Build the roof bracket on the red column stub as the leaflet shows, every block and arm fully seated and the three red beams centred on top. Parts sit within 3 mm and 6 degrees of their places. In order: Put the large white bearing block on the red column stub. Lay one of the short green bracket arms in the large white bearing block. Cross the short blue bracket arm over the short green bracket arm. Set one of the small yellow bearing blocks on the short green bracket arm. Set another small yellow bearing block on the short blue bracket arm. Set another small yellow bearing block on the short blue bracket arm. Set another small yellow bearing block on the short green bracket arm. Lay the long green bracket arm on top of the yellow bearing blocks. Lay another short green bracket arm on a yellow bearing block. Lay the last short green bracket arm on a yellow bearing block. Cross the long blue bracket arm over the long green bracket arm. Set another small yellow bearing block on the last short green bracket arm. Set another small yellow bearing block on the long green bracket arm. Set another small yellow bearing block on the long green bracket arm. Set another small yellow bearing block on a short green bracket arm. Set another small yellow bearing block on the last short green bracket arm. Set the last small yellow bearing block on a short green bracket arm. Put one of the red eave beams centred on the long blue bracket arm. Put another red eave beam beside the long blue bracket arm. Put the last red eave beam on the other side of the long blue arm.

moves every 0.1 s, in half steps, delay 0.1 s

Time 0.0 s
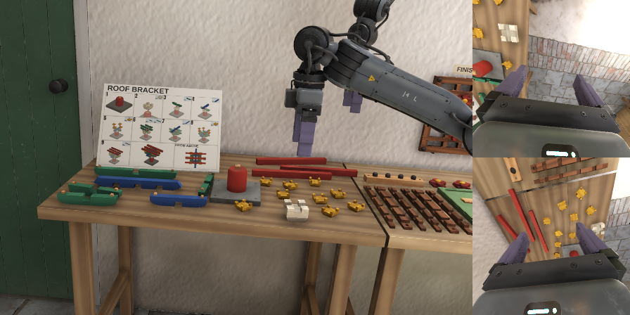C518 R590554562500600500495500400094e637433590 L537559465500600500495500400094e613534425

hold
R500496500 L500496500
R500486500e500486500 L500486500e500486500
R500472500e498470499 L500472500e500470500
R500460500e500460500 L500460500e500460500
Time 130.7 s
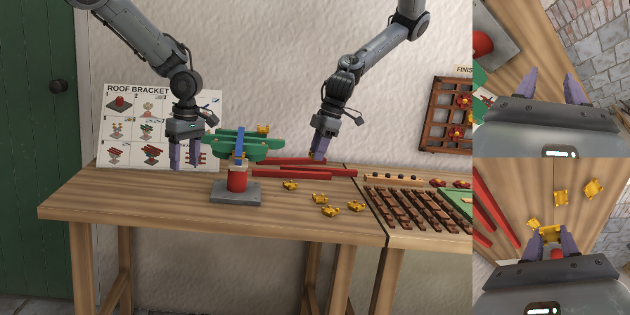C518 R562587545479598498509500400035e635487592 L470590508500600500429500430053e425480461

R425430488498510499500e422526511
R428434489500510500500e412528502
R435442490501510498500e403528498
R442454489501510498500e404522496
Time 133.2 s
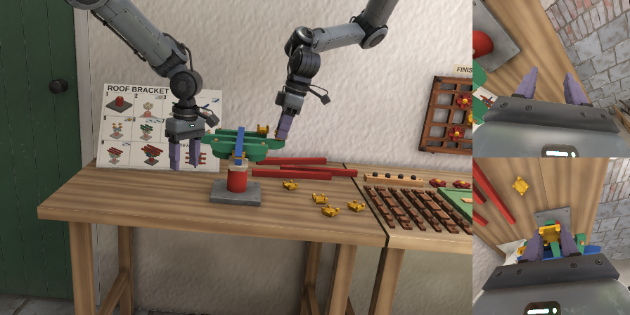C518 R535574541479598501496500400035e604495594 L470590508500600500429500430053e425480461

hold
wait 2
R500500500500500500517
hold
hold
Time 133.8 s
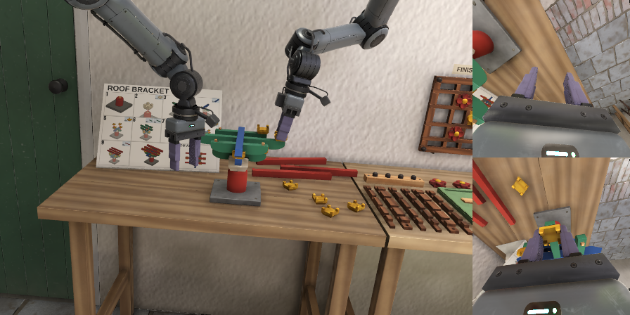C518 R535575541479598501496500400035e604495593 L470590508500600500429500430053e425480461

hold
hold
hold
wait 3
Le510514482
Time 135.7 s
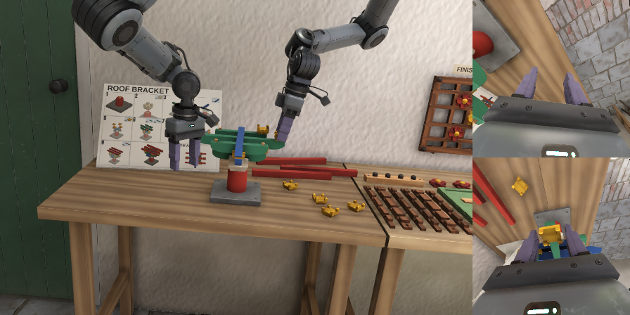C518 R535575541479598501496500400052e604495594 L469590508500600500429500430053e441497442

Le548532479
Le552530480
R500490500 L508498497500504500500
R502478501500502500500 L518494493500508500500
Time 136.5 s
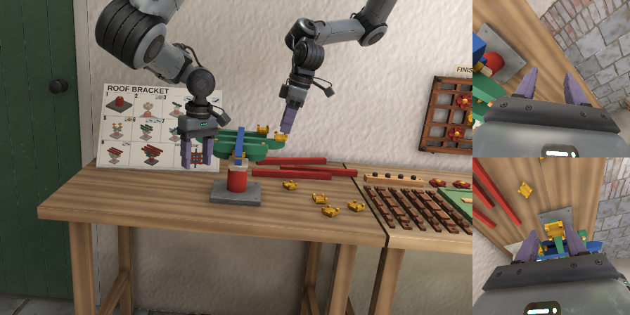C518 R539568543481598502488500401052e604493595 L480586504499600501419500442053e454504434

R580498553498534490500e573468518 L579474472506534502500
R580506553498536490500e588470509 L578476470506536502500
R579510555497536492500e594464503 L577474472504536502500
R580512553497534492500e598462494 L577474472504534502500
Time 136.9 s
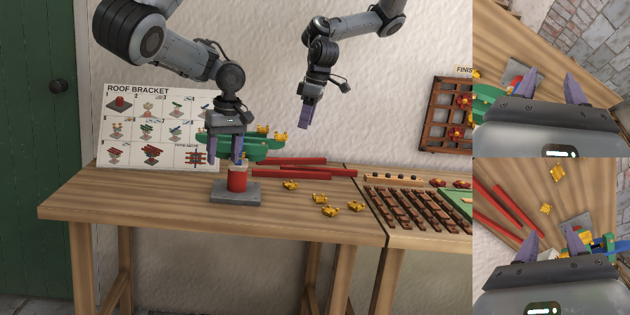C518 R557568555488599505462500408052e618485599 L497581497498600505406500466053e454502429

R582512554497534492500e598462485 L580476475504534500500
R578512552494534493500 L577476476504534500500
R578512552494534493500 L583480483504534500500
R572510550496532494500 L584484490504536500500
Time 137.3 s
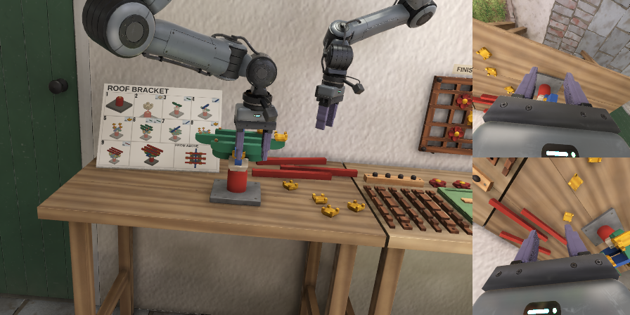C518 R575570567495600503439500421052e640476597 L514575492499600509400500492053e448500434

R563510542496528494500 L586488497505536498500
R551508532497522497500 L586494506503536497500
R534504523498516499500 L585498519503536499500
R522502514498510499500 L586502528503534499500
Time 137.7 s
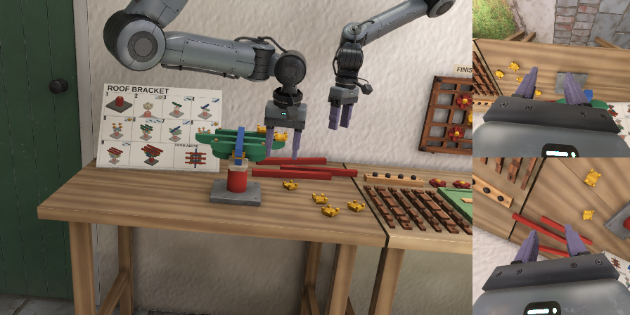C518 R588572575499600501424500435052e652468593 L533573493503599513402500520053e451507450

R510502508498504499500 L580506538505534498500
L576512541505534498500
L573518544505536498500
L573526544503536497500
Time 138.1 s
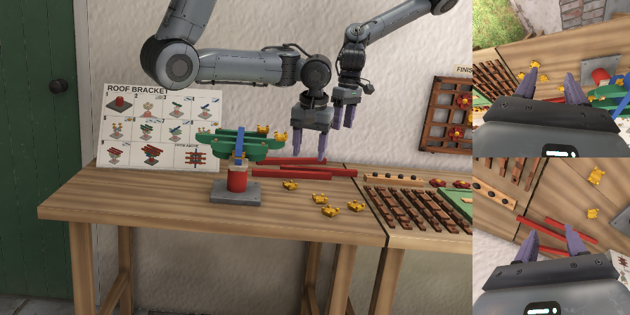C518 R590573577499600500422499437052e654466592 L552575501507599515411500545053e466517458

L565540541503534497500
L559552536503534497500
L547566533502528496500
L540580528502516496500
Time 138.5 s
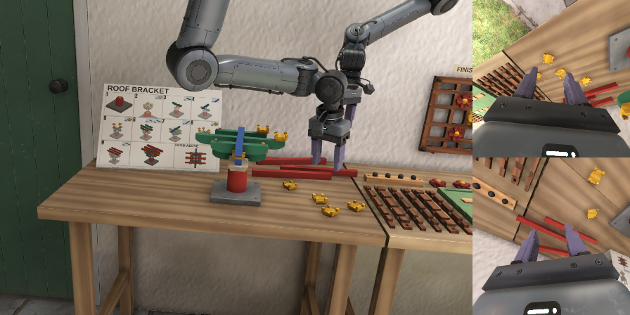C518 R589573576499600500422499437052e654466592 L566585510513598515426500567053e475519477

L528584521501508498500
L517580516
L509568510
L506554507
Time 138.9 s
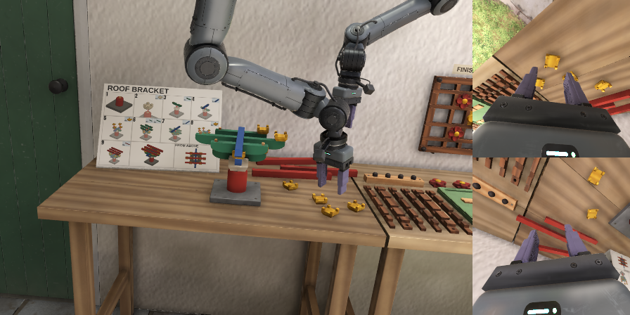C518 R590573576499600500422499437052e654466592 L572603514514598514430500571053e482517491

L505538504
L504524502
L502510501
L502502501
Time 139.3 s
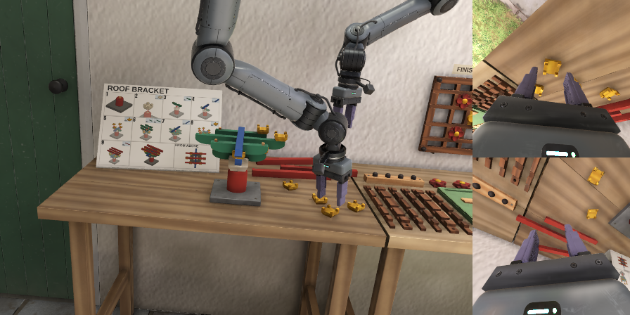C518 R589573576499600500422499437052e654466592 L573610515515598514430500571053e485517493

hold
hold
L499514502
L501528503
L505536504
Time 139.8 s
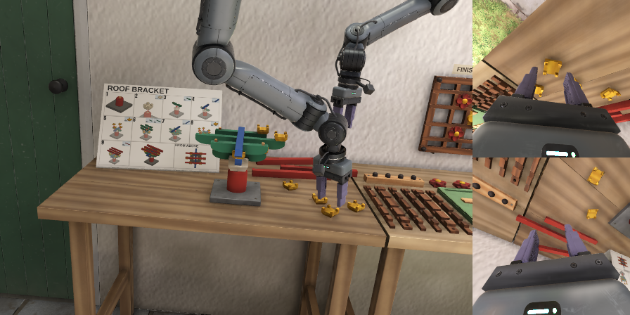C518 R589573576499600500422499437052e654466592 L573612515515598514430500571053e486517493

L506538507500500500460
L506530507500500500460
L503520503500500500460
L502510501
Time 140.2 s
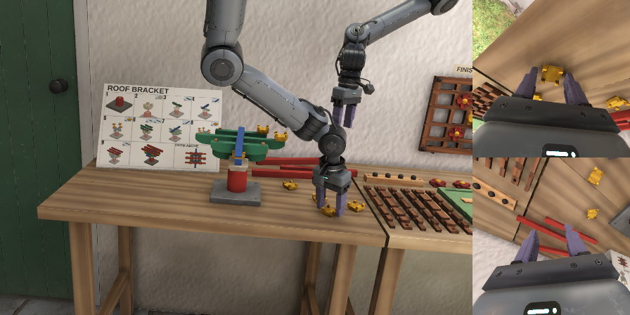C518 R590573576499600500422499437052e654466592 L574620517515598514430500571053e491518494

hold
L500500500500500500461
hold
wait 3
L499488497e489498506
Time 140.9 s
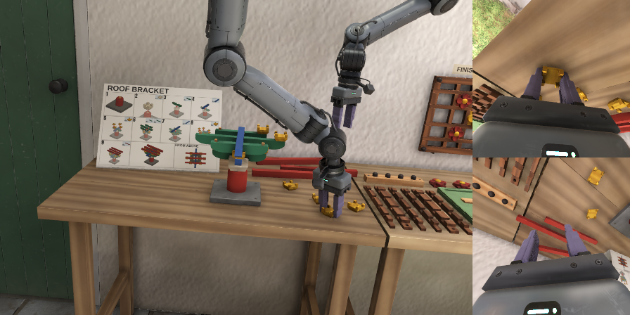C518 R590573576499600500422499437052e654466592 L574621517515598514430500571036e493518494

L496472494500498500500e479498504
L490450492500494500500e466498494
L489428491500490500500
L486414487500488500500
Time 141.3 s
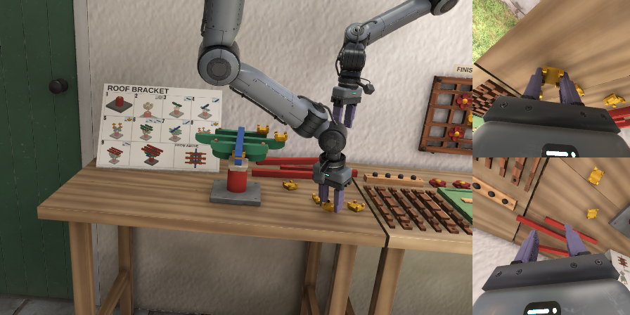C518 R590573576499600500422499437052e654466592 L573614515515598515428500570036e488517494

L485404485500486500500
L485400485500484500500
L486400487499484502500
L484402487499484502500
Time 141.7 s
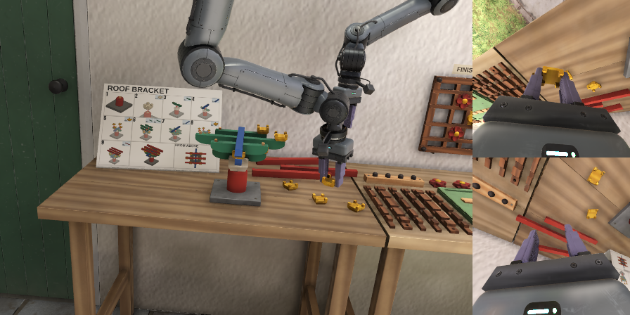C518 R589573576499600500422499437052e654466592 L570593513514598516421501562036e478518485

L479404487500486500500
L466408492500486500500
L452416501501484503500
L436436512501484503500
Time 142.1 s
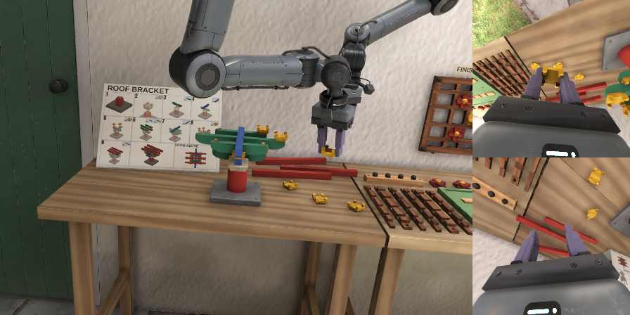C518 R590573576499600500422499437052e654466592 L564572510512598517415501553036e480521463

L422454521499486502500e516490409
L410476527499486502500e514486419
L406492532500484500500e515486435
L403500540502484501500e521486446
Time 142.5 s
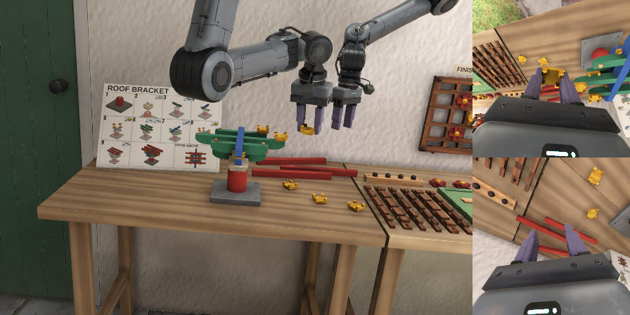C518 R590573576499600500422499437052e654466592 L548561515509598518410501543036e483519443

L405506540502484501500
L405506540500484500500
L403506540499484502500
L406508538499484502500
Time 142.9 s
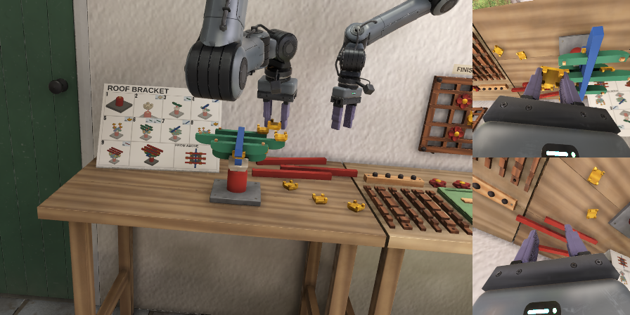C518 R589573576499600500422499437052e654466592 L526562524507598519405501532036e494516431

L402506541502484501500
L404506538502484501500
L404508538499484502500
L403508540499484502500
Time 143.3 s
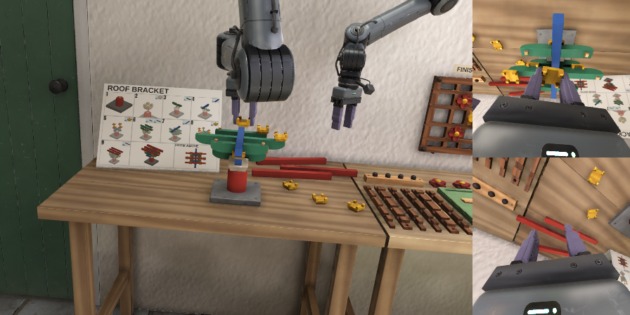C518 R590573576499600500422499437052e654466592 L505563532505598520402501520036e513517435

L408508539500486500500
L416512534500486500500
L430514531500488500500
L448520521499492502500
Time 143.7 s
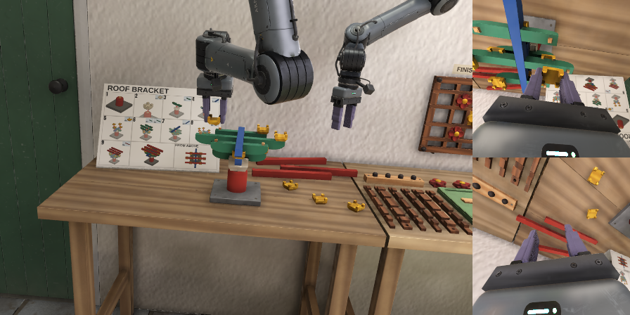C518 R590573576499600500422499437052e654466592 L485565540503598520400501509036e520519450

L468524515500494500500
R501500498 L484522506
L497518501
hold
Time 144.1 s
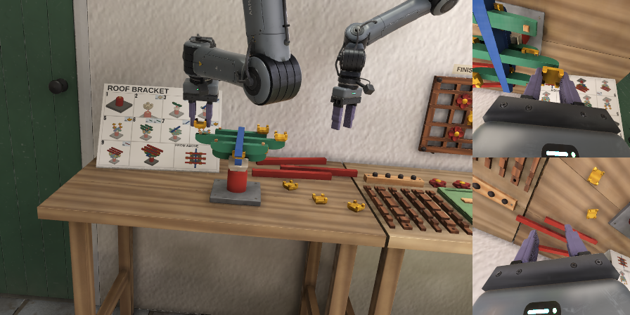C518 R589573576499600500422499437052e654466592 L477570544502598520400501504036e516521455

hold
hold
hold
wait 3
L499502502
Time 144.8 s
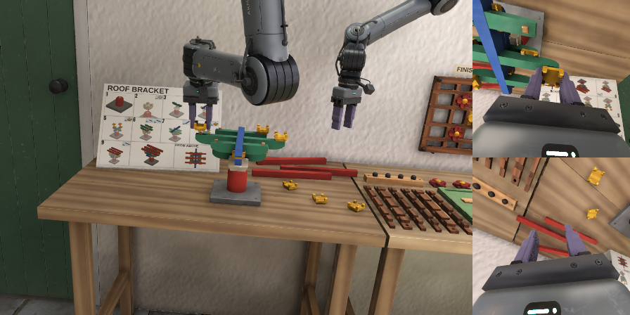C518 R590573576499600500422499437052e654466592 L477571544502598520400501504036e515521454

L500506506501500503500
L500506506
L498506504
L501508503
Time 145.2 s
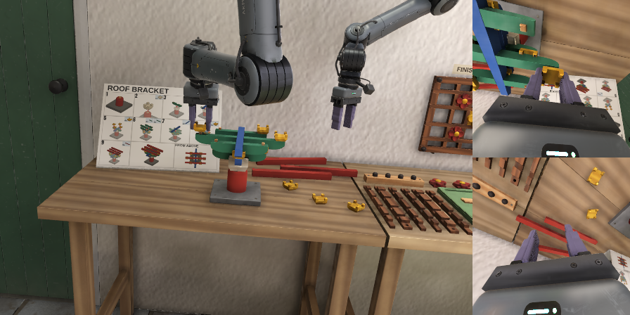C518 R589573576499600500422499437052e654466592 L477572544500598521400500504036e512521453

L500510500
L499508497
L500508500
L500506500
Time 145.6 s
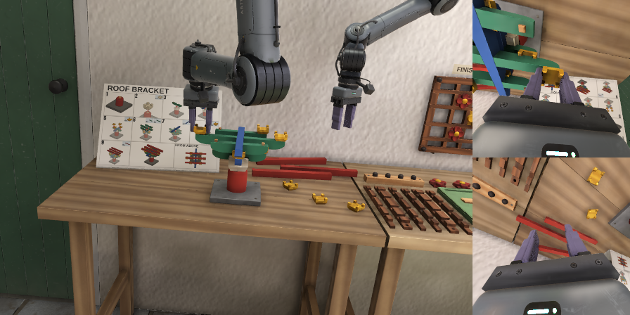C518 R590573576499600500422499437052e654466592 L477574545501598521400500504036e511521452

hold
hold
L500502500500500500513
hold
hold
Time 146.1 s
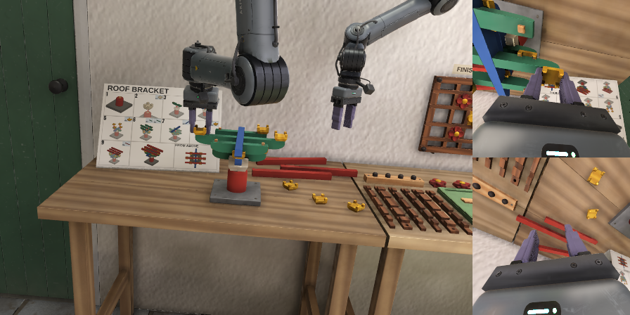C518 R590573576499600500422499437052e654466592 L477575545501598521400500504036e510521452

hold
hold
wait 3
Le510498496
hold
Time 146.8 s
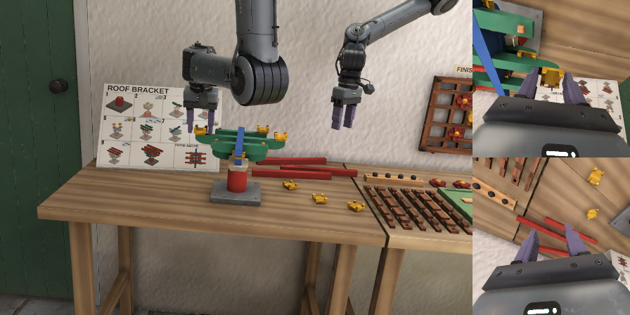C518 R590573576499600500422499437052e654466592 L477575545501598521400500504049e510522452

L503500499e508498492
Le506498492
hold
R500504496 L500492500
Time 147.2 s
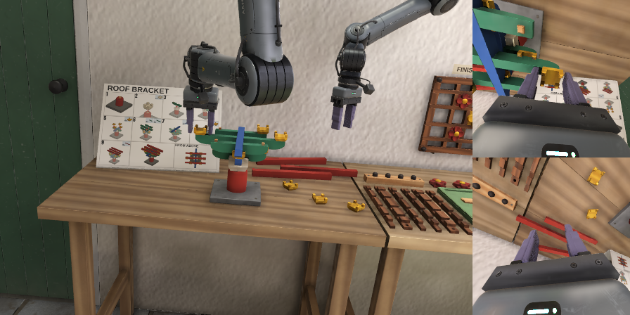C518 R590573576499600500422499437052e654466592 L477575544501598521400500504049e513521451

R502512486 L500482500
R505524467 L493474495498500499500
R506538448 L482466486496498500500e505498504
R508550434 L461470475496498500500e505498504
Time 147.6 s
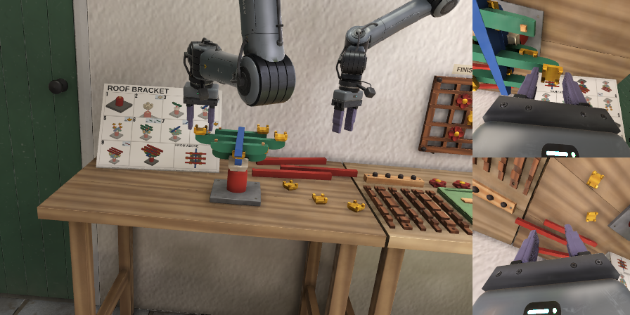C518 R590576573499600500422499437052e654468591 L476571544501598520400500504049e514521451

R509558421 L441482460494498500500e512500512
R511558418501500498500e485546485 L428496448491496501500e516500520
R511558418e484548482 L418504442490496502500e505502524
R510560420e484550476 L414510440491496501500e496504524
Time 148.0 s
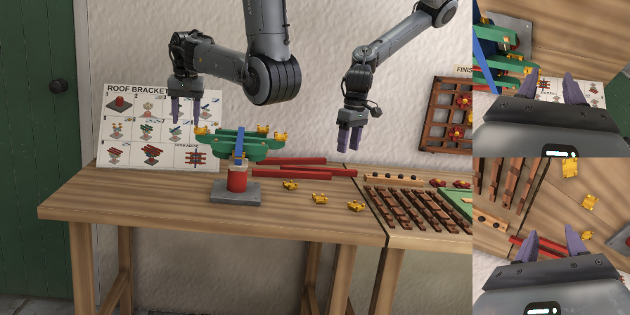C518 R592588556500600500422500437052e651477588 L464567536500599515400500502049e516521454

R513560419e483550473 L416512441491496501500e485506524
R508558423e479550474 L414510440489496500500
R507552431e479546474 L414510440489496500500
R507544442e480540476 L421510445491496501500
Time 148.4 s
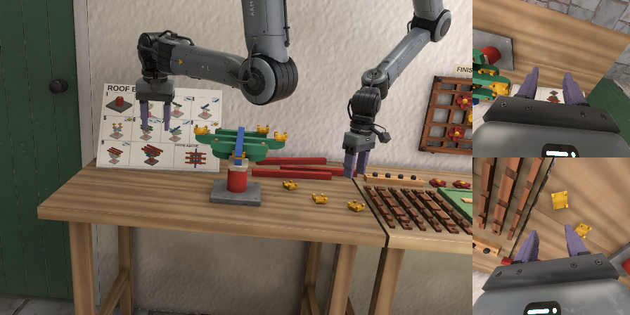C518 R594601538500600500422500437052e647489582 L445569523500600508400500499049e514522460

R507536453e482532481 L430510451493496501500
R504526469 L439508459493498501500
R501518487 L449506466493498501500
R501512498 L465506475
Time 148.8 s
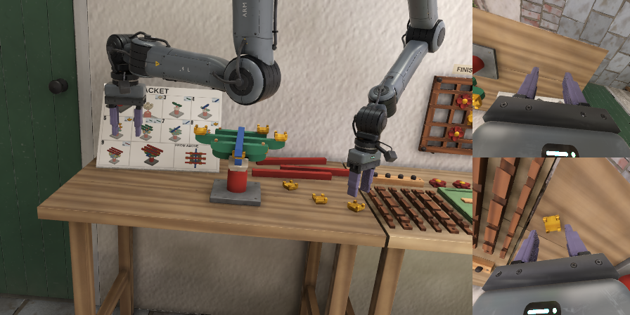C518 R595610527500600500422500437052e643496578 L429571512500600503400500497049e507523464

L478504484497498501500
L490502494
L496500498
hold
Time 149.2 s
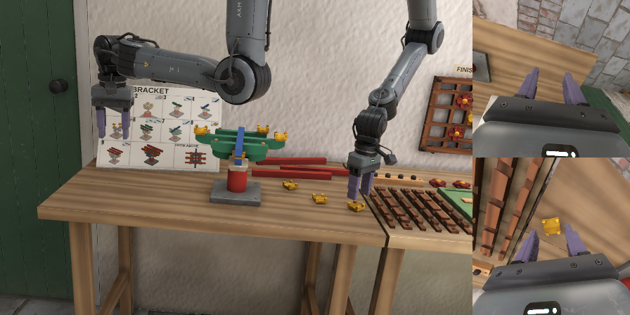C518 R595611527500600500422500437052e642497577 L423572508500600500400500495049e503523464

hold
R498514499
R498528499
R498536499
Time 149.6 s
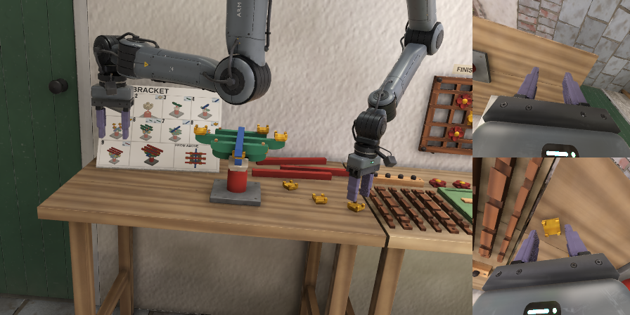C518 R595613527500600500422500437052e642498577 L423572508500600500400500495049e503523464

R500538500500500500460
R500532500500500500460
R500520500500500500460
R500510500 L500500500
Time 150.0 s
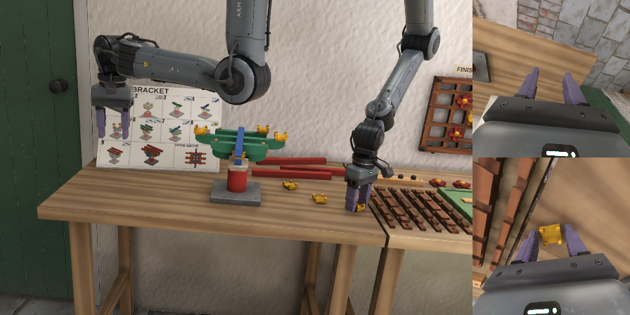C518 R595621527500600500422500437052e639501574 L423572508499600500400500495049e503523464

hold
R502500501500500500461
hold
hold
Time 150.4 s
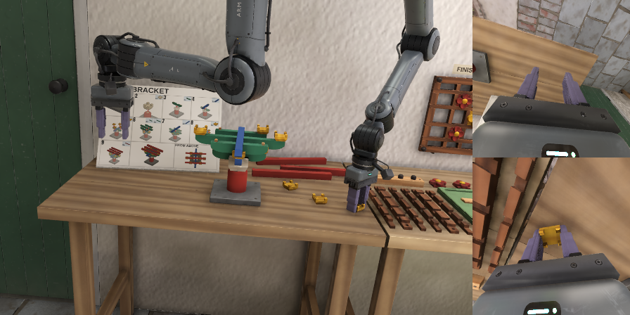C518 R595622527500600500422500437035e638502574 L423572508500600500400500495049e503523464

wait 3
R500486500e499494508
R496470500500502500500
R485450500500510500500
R468434498500516500500
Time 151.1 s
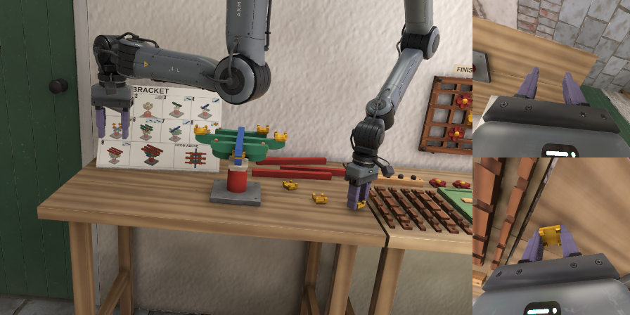C518 R595618527500600500422500438035e639500575 L423572508500600500400500495049e503523464

R444428498500520500500
R425430497500524500500e497508492
R415436495500524500500
R411442495500524500500
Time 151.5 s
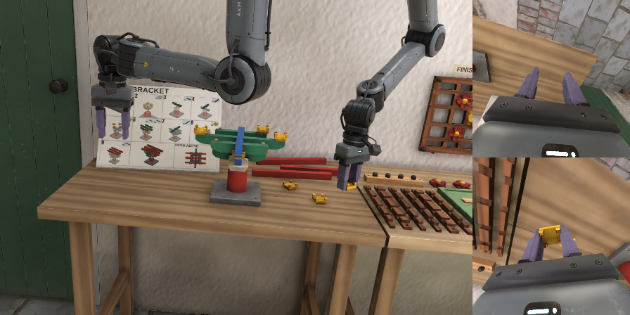C518 R584603527500600500413500450035e642499575 L423572508500600500400500495049e503523464

R412448493500524500500
R415452495500522500500e475564394
R418454498501520498500e465568362
R422456500501520498500e458560322
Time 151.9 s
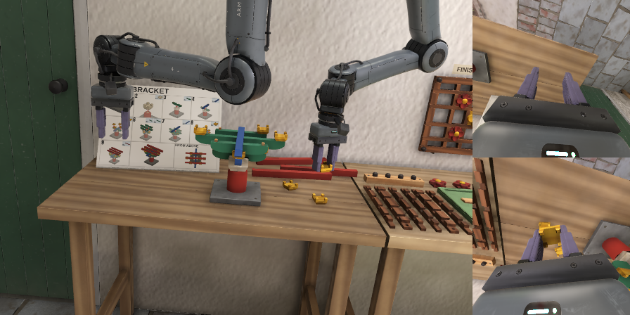C518 R564591526499600500406499467035e638510559 L423572508500600500400500495049e503523464

R423456498500522500500e452538309
R421452497503522499500e440520338
R414448498503522499500
R409448499502522501500
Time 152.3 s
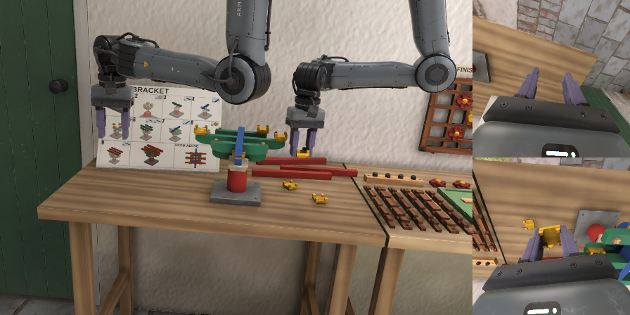C518 R547580525500600499401500483035e627519520 L424573508500600500400500495049e503523464

R414452498502522501500
R425462499500518500500
R440476499500514500500
R460492498500510500500
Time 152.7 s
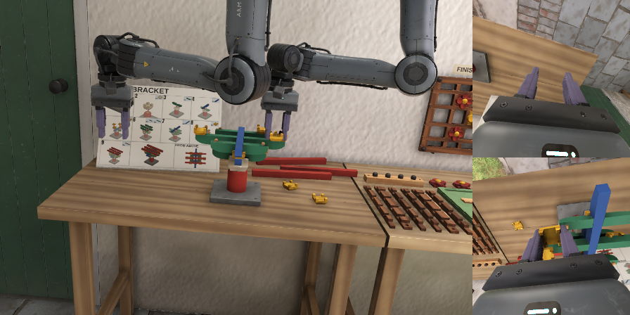C518 R528570525500600500400500499035e609520509 L423572508499600500400499495049e503523464

R477506499500506500500
R489516500
R497516501
hold
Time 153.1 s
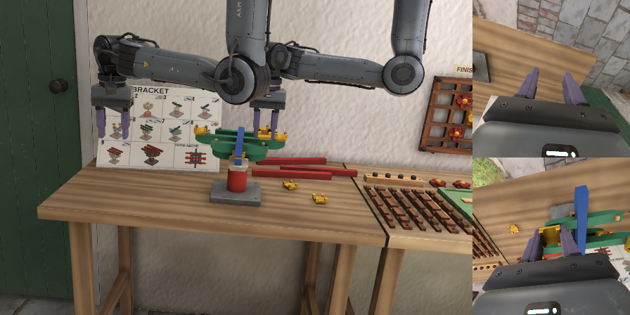C518 R522571525501600500400501505035e604521512 L423572508499600500400499495049e503523464

hold
hold
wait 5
R499504497
R499506497
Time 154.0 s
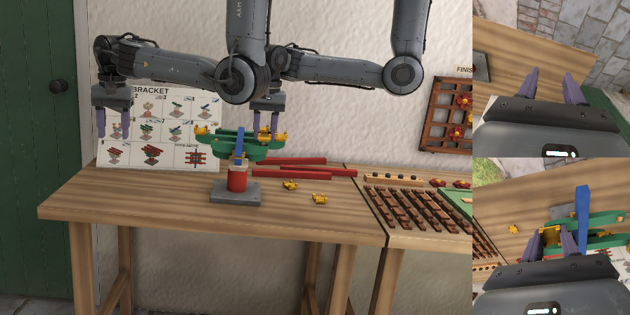C518 R522572525500600500400500505035e604522513 L423572508500600500400500495049e503523464

R500506500
R500508500
R500510500
R500508500
